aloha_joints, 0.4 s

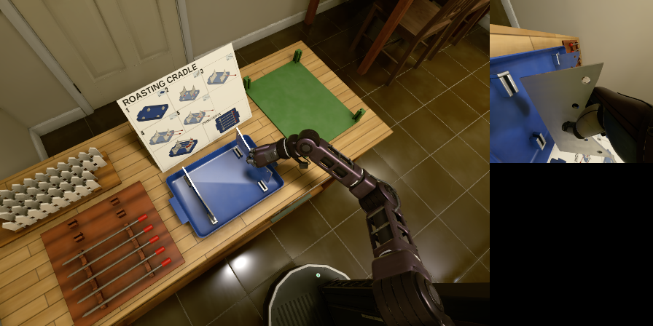R joints -47 35 77 94 85 -59 -85, 168 -643 898, 23 -57 -79, 96 28 7, 0, tips 12 33 105, 20 44 105, 5 45 106, -8 36 47, -18 35 43. Torso joints 647. Base. Camera 375 -308 1695, -20 -37 -91, -94 35 6
[-0.823, 0.605, 1.349, 1.640, 1.486, -1.022, -1.480, 0.00, 0.012, 0.033, 0.105, 0.020, 0.044, 0.105, 0.005, 0.045, 0.106, -0.008, 0.036, 0.047, -0.018, 0.035, 0.043, 0.647, 0.000, 0.000, 0.000]

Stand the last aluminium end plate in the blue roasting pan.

[-0.835, 0.611, 1.366, 1.653, 1.488, -1.033, -1.462, 0.00, 0.014, 0.044, 0.101, 0.019, 0.039, 0.104, 0.004, 0.040, 0.103, -0.008, 0.035, 0.048, -0.018, 0.035, 0.043, 0.621, 0.000, 0.000, 0.000]
